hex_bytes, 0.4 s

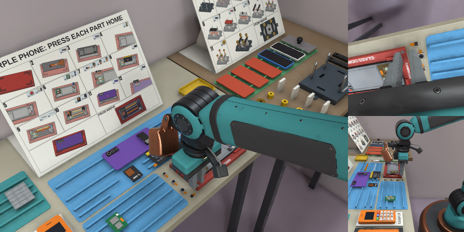R 55 670 501, 3 100 3, -73 4 -68, 13. Camera 702, 0 68 73, 100 0 0

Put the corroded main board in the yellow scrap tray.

731696827799811800D51
